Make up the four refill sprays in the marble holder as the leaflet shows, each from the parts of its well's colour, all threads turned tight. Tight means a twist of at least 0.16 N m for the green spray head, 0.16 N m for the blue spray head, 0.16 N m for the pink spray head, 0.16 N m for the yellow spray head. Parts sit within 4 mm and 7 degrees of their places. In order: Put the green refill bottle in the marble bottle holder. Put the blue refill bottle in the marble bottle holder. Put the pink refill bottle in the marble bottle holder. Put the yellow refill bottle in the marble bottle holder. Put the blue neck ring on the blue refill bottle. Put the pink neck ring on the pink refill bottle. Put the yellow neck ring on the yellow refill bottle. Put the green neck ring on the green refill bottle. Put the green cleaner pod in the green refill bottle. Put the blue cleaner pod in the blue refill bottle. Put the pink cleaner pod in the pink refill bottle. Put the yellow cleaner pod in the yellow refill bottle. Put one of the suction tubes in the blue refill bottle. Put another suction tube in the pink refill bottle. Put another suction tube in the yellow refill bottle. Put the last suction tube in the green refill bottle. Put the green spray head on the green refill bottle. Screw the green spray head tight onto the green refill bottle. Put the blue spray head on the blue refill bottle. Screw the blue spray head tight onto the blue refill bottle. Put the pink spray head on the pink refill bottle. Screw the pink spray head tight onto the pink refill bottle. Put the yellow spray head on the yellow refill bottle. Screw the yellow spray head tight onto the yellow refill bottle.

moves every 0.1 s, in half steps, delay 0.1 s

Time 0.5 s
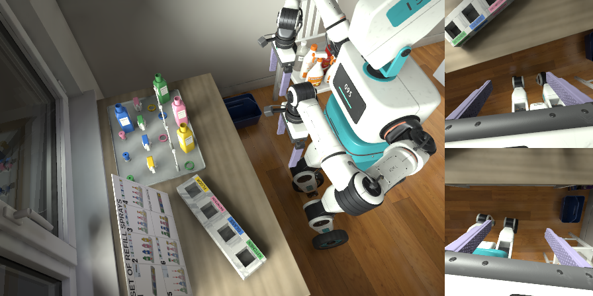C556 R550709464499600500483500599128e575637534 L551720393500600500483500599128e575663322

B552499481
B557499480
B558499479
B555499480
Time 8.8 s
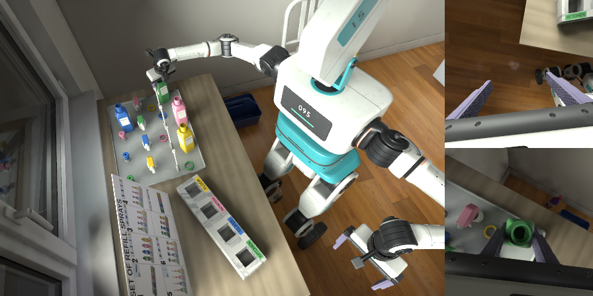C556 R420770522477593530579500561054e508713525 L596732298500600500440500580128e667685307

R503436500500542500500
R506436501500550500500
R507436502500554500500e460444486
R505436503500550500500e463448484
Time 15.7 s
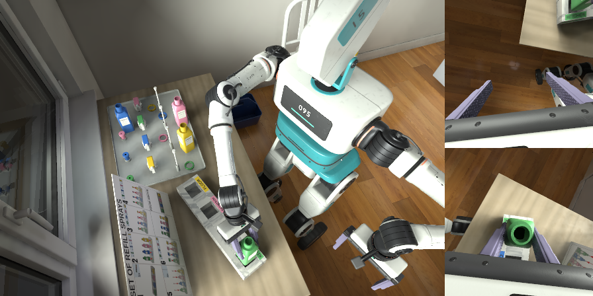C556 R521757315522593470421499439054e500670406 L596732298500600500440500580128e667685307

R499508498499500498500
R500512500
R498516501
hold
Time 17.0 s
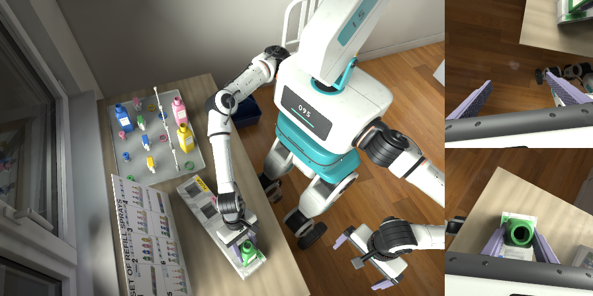C556 R521769315524592469421500438054e500678405 L596732298500600500440500580128e667685307

hold
hold
R500502500500500500522
hold
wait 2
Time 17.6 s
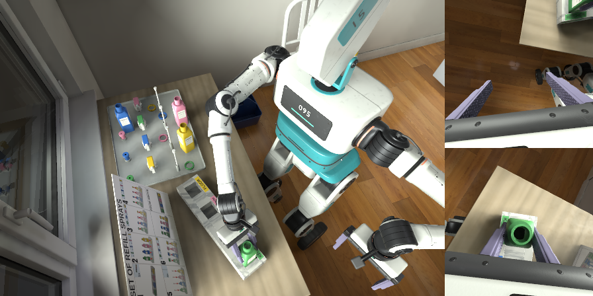C556 R521769315524592469421500439054e500678405 L596732298500600500440500580128e667685307

R500500500
hold
R500484500
R500460500
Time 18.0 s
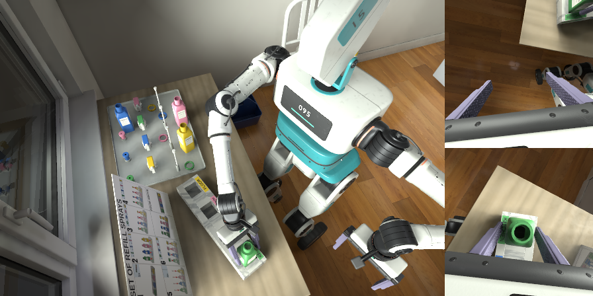C556 R521769315524592469421500439076e500678405 L596732298500600500440500580128e667685307

R490438510501496502500
R475426529504492502500
R455438553505488503500
R441466573508484506500
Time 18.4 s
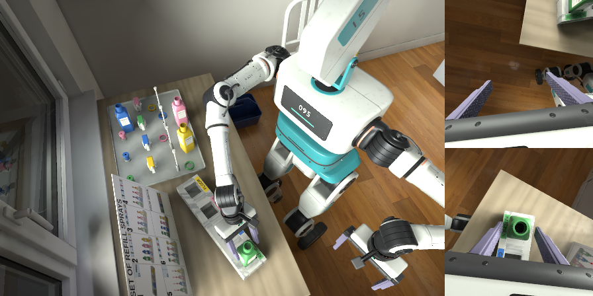C556 R517755320524593472424500435076e495667412 L596732298500600500440500580128e667685307

R430488581509482508500
R428496583509480508500
R428494583509480508500
R428494583509482508500
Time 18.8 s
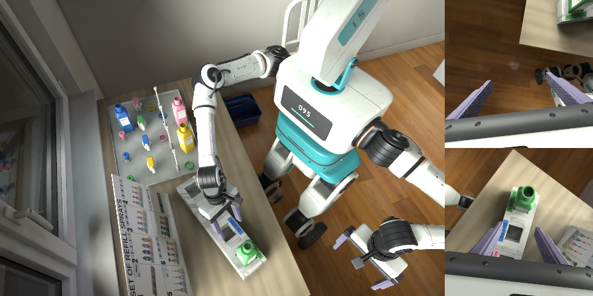C556 R504752335522595479432499427076e489664421 L596732298500600500440500580128e667685307

R428494583508482509500
R428494583508480509500
R427494584509480511500
R427494581509482511500
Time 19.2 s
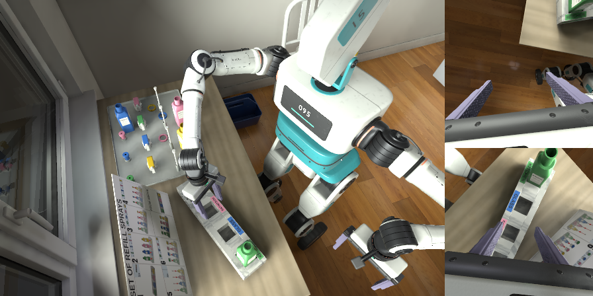C556 R488751354518598487444499417076e482661433 L596732298500600500440500580128e667685307

R427494581506482511500
R427494581506480511500
R427492581506480511500e483502558
R427494581506482511500e486504561
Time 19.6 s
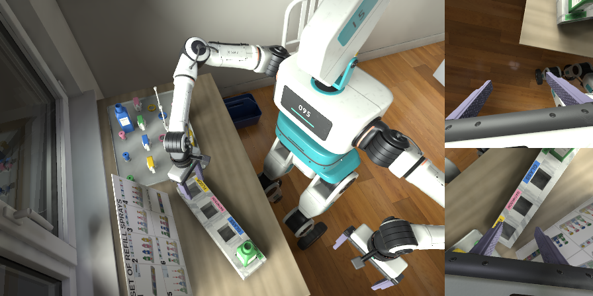C556 R470749374510599495458499409076e477659450 L596732298500600500440500580128e667685307

R427494581506482511500e489504559
R429492580505482512500e487514563
R429492580505482512500e491514565
R427494581505482512500
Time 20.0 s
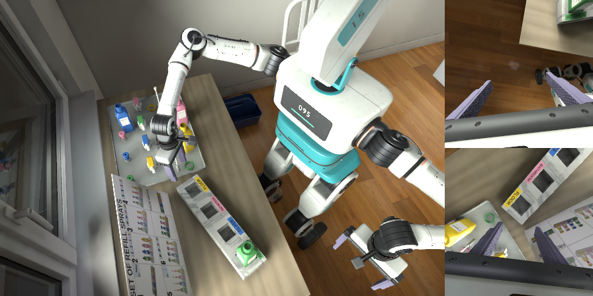C556 R454748392502600499471499404076e474661464 L596732298500600500440500580128e667686307

R426494580505482512500
R426492580503480513500e499518561
R426492580502480512500e500522562
R426494580502482512500
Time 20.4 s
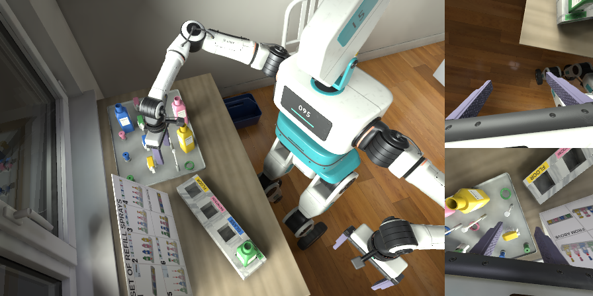C556 R440746408494600501484500401076e474663475 L596732298500600500440500580128e667686307

R427494578502482512500
R427492578500482513500
R426492577500482513500
R426492577500482513500
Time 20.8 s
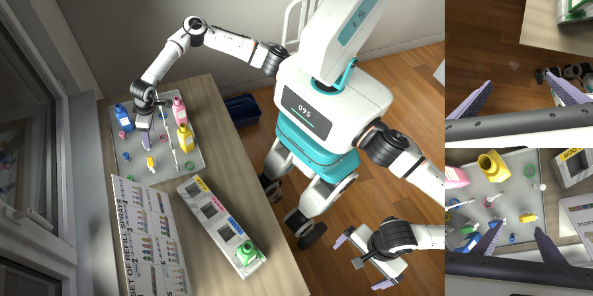C556 R422744428485599499500499400076e477668490 L596732298500600500440500580128e667685307

R426492577500482513500
R427492578500480513500e511506532
R426492577500480513500
R426490577497482513500
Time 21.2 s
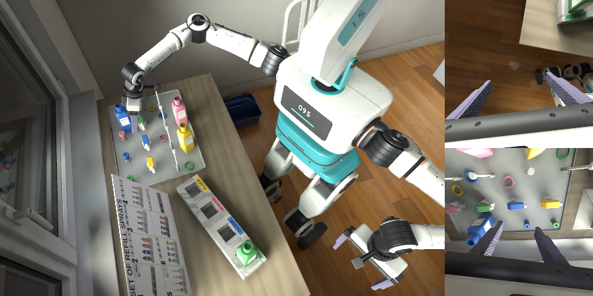C556 R406743446476597496515500401076e479670497 L596732298500600500440500580128e667686307

R427494578497482513500
R426492577497482513500
R429494574497482513500
R431500570497482513500
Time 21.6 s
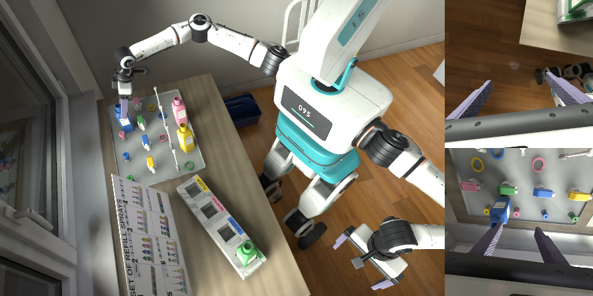C556 R391741461470595491527500404076e479673499 L596732298500600500440500580128e667686307

R447512555498486510500
R474528524
R492528506
R500514500501500502500
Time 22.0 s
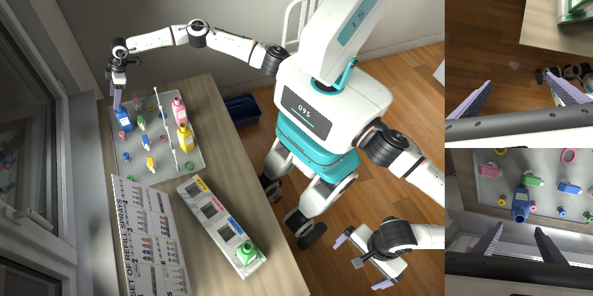C556 R381744472466593486536499407076e478677497 L596732298500600500440500580128e667686307

hold
R500500500
hold
R500514500500498500500
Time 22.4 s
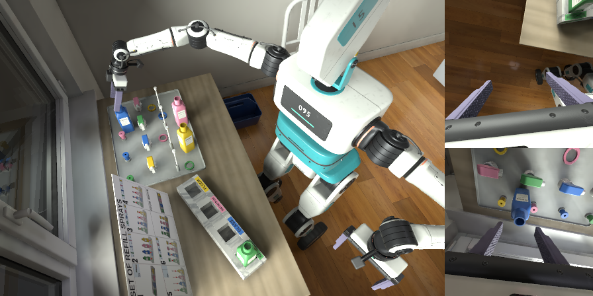C556 R381746472465593486537500407076e478678497 L596732298500600500440500580128e667686307

R503538500
R501560502500498500500
R500576500
R500576500
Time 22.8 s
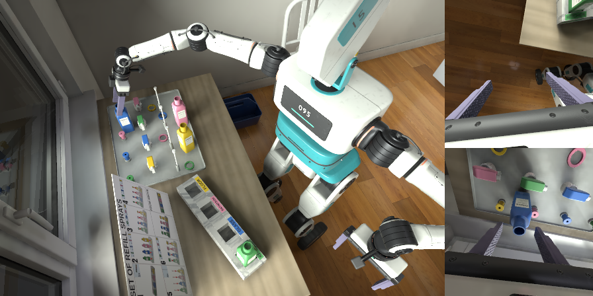C556 R381755472465593486538500407076e477681497 L596732298500600500440500580128e667686307

R500568500
R500554500
R499536498
R500520500
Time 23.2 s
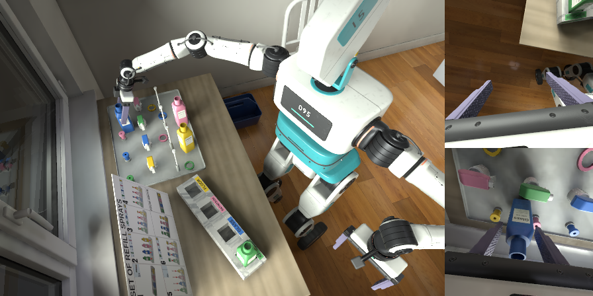C556 R381769472465593486538500408076e476687494 L596732298500600500440500580128e667686307

hold
hold
hold
R500500500500500500460
R500500500500500500460
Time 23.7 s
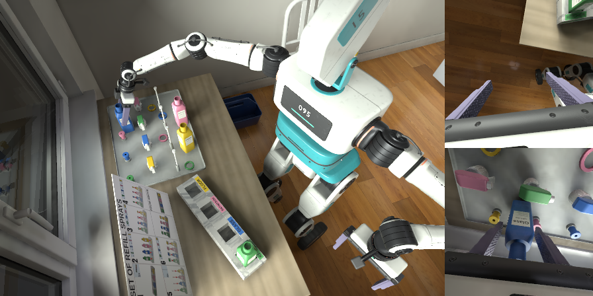C556 R381771472465593486538500407076e476688494 L596732298500600500440500580128e667686307

R500500500500500500460
R500500500500500500460
R500500500500500500490
R500500500500500500490
R500486500500500500490
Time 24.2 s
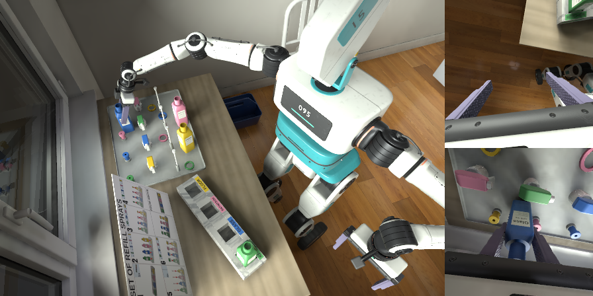C556 R381771472465593486538500407054e476688494 L596732298500600500440500580128e667686307

R500460500
R500430500e505464509
R500408500
R502398499
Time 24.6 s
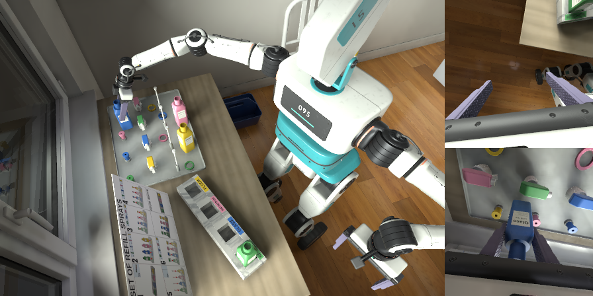C556 R381763473465593486538500407054e477684496 L596732298500600500440500580128e667685307

R502396499
R510398490
R522404474502498499500
R540422457
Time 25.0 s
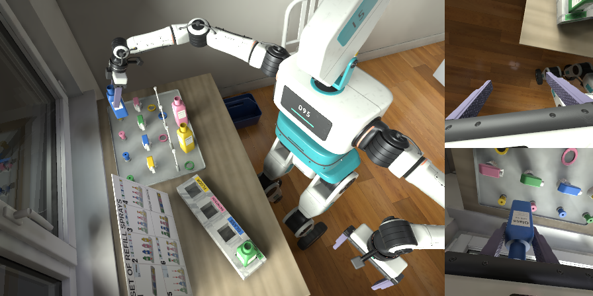C556 R382740471465593486538500408054e479675498 L596732298500600500440500580128e667685307

R556448438500496500500
R565474428e519486529
R568490423499496498500e514490520
R571498420499494498500e509496514
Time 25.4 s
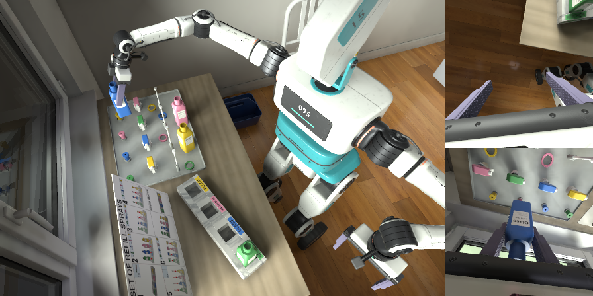C556 R393727459465592486540501408054e483671504 L596732298500600500440500580128e667686307

R574500420499494498500e506494508
R573500422499494498500
R571500420
R571500420500496497500
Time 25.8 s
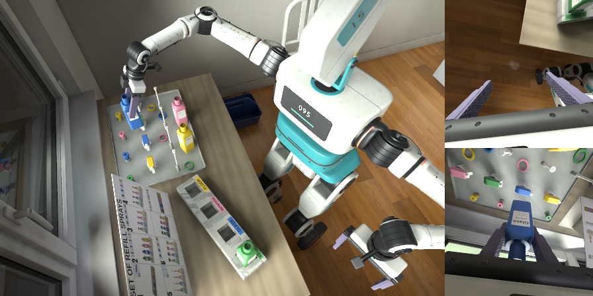C556 R410727439465592484544501410054e484669506 L596732298500600500440500580128e667686307

R573500422500494497500
R573500422499494498500
R571498420499494498500e489478468
R571498420e489470462
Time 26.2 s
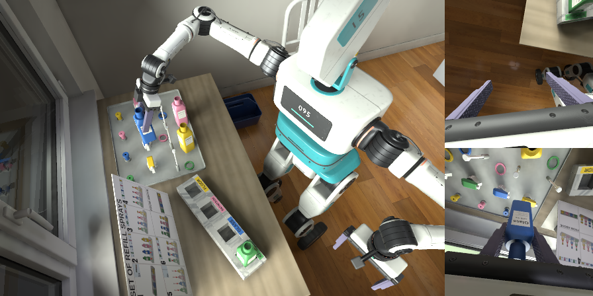C556 R424727424466593483546501411054e482667502 L596732298500600500440500580128e667686307

R573500422500496500500e489472455
R573500422500494500500e489472449
R571498420499494498500
R570496421499496498500
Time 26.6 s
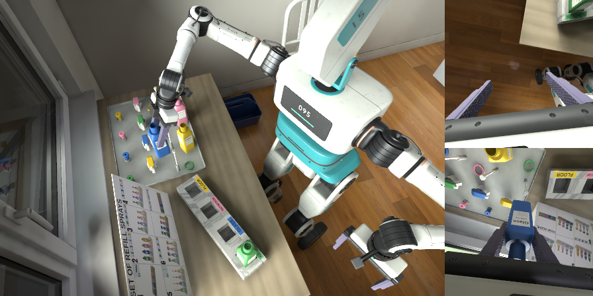C556 R440727406467593482549501413054e480660491 L596732298500600500440500580128e667686307

R571500423500496500500
R573500422500494500500
R571498420499494498500e501474426
R570498421499496498500
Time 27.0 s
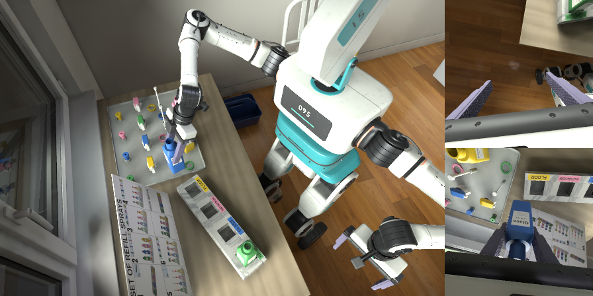C556 R456726389468593481552501415054e477655476 L596732298500600500440500580128e667685307

R571498423500496500500
R571498423498494501500
R571498420497494500500
R571498420499496498500e524486416
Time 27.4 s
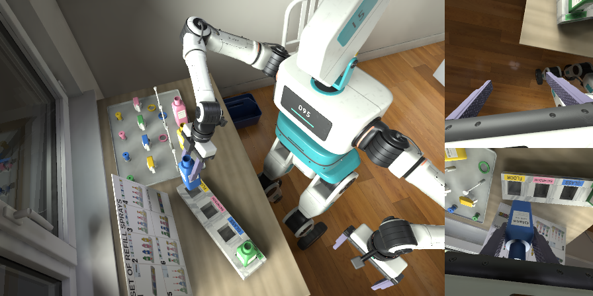C556 R473726369468593480556501417054e480650453 L596732298500600500440500580128e667686307

R571500423500496500500e531488415
R571500423498494501500e533496418
R571504423499494498500e536502418
R565518428499496498500
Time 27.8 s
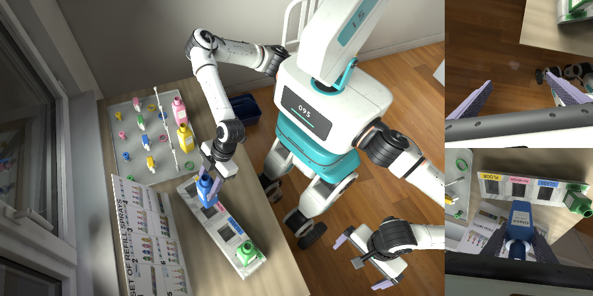C556 R489726351469593479558501419054e488649433 L596732298500600500440500580128e667685307

R556540436497496500500
R543562451
R524576472498498501500
R510582487
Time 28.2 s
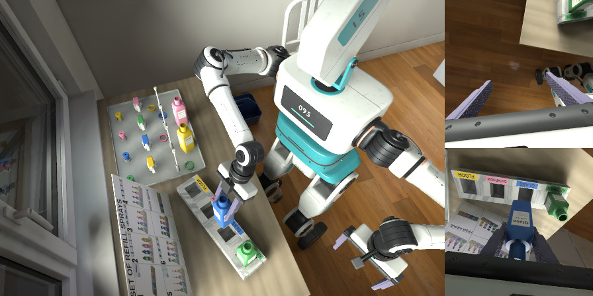C556 R500734340470593478560500420054e492653422 L596732298500600500440500580128e667685307

R502584496
R500574500
R501556502
R501534502
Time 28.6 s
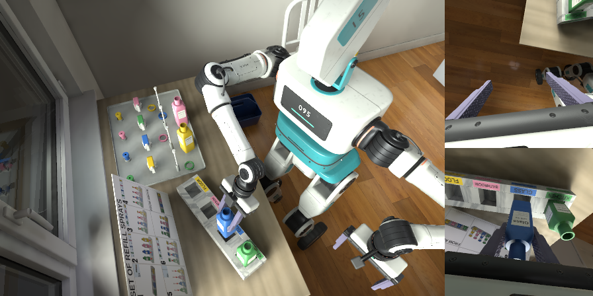C556 R501754338470593477561500420054e492663416 L596732298500600500440500580128e667685307

hold
hold
hold
hold
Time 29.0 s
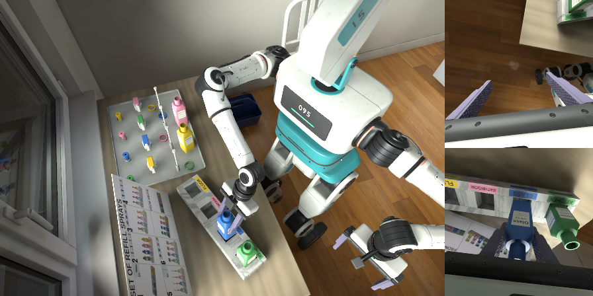C556 R501757338470593477561500420054e492664416 L596732298500600500440500580128e667685307

hold
R497500500
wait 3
R502504499
R502508499
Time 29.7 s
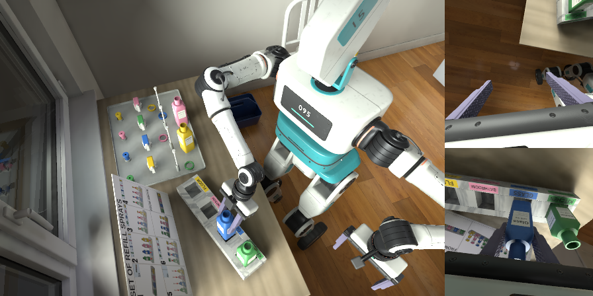C556 R501757338470593477561500420054e492664416 L596732298500600500440500580128e667685307

R502508499
R503508500
R501512502
R500516500
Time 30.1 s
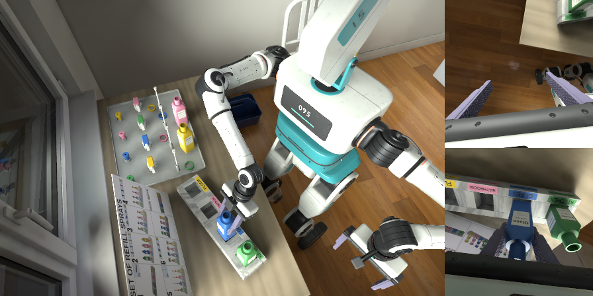C556 R501758338470593477560500420054e492665415 L596732298500600500440500580128e667685307

R500510500
hold
R500500500
hold
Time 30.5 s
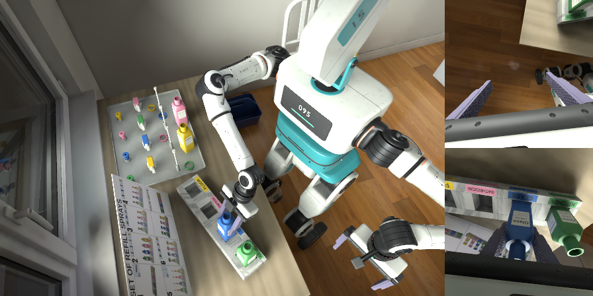C556 R501761338470593477561500420054e492666415 L596732298500600500440500580128e667685307

R500500500502500499500
hold
R500510500
R500530500e505512491
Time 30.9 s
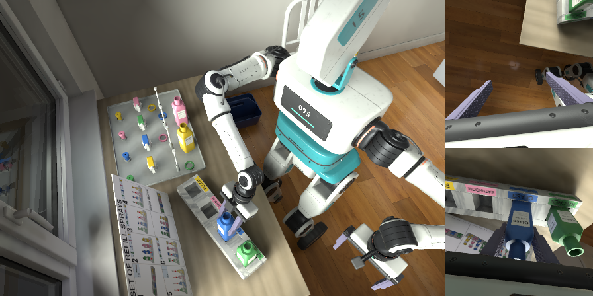C556 R501761338470593478561500420054e492667415 L596732298500600500440500580128e667685307

R500540500
R500534500
R500522500
R500510500
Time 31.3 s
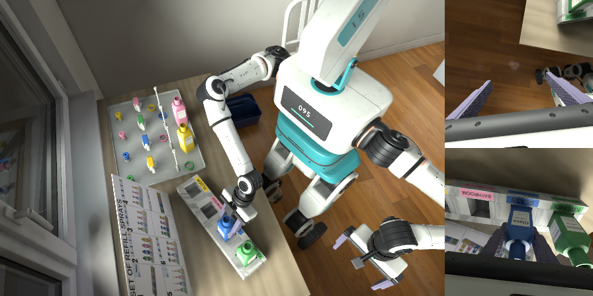C556 R501768338470593478560501420054e493670413 L596732298500600500440500580128e667686307

hold
hold
hold
R500498500500500500522
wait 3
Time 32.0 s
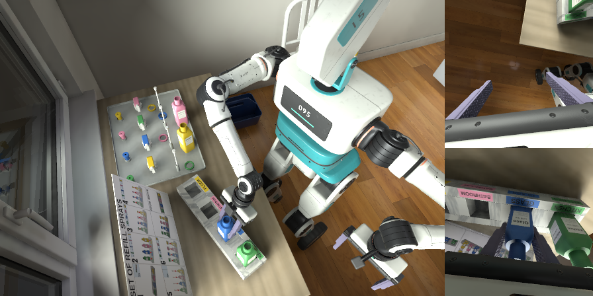C556 R501769338470593478561500420054e493671413 L596732298500600500440500580128e667686307

hold
hold
R500486500
R500460500
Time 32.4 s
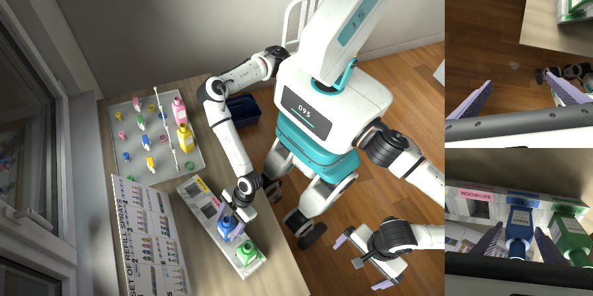C556 R501768338470593478561500420076e493670413 L596732298500600500440500580128e667686307

R500430503
R498406507
R493402519502500499500
R483412545503502495500
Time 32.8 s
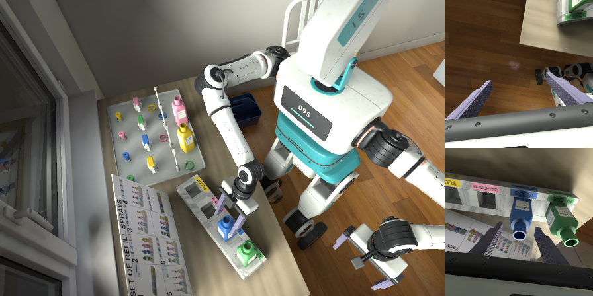C556 R500749340470593478561500420076e491660419 L596732298500600500440500580128e667686307

R473436571506504492500e471454571
R466464591508504491500
R462488602508504491500
R462498604508504491500
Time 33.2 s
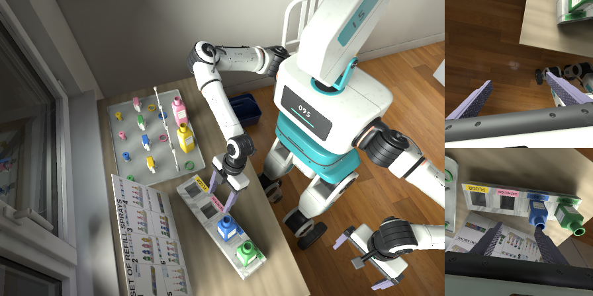C556 R494740358476595482559500419076e484653437 L596732298500600500440500580128e667686307

R459502604510504490500
R460504606510504490500
R460504606510504490500e481506599
R462502604510504490500
